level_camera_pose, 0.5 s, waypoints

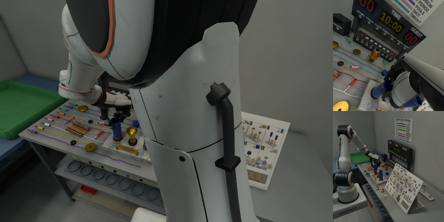R -193 487 517, 1 100 1, 43 -1 90, 33, tips 21 39 176, 34 93 178, 9 93 177, -15 60 80, -31 59 72. Base. Camera 634, 5 62 78, 100 -8 0
R452622379501600501543499590033t500500500i500500500m500500500r500500500l500500500 B500500500

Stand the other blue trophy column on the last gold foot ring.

R452623379501600501543499590018t500506499i500497499m500497499l501500501
